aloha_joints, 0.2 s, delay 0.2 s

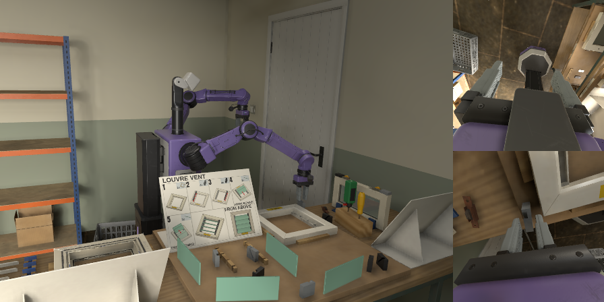R joints 121 0 -21 64 39 -71 -87, 618 -363 88, -1 -1 -100, -100 8 0, 27. L joints 152 20 39 76 4 -111 65, 523 181 371, 0 0 -100, 0 -100 0, 94. Torso joints 748. Base. Camera -461 -1753 708, 41 89 -22, 91 -41 3
[2.646, 0.352, 0.672, 1.326, 0.068, -1.941, 1.137, 1.00, 2.112, 0.007, -0.360, 1.117, 0.685, -1.240, -1.520, 0.29, 0.748, 0.000, 0.000, 0.000]

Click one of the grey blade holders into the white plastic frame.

[2.645, 0.351, 0.672, 1.325, 0.068, -1.942, 1.137, 1.00, 2.079, 0.012, -0.353, 1.120, 0.685, -1.186, -1.522, 0.29, 0.748, 0.000, 0.000, 0.000]
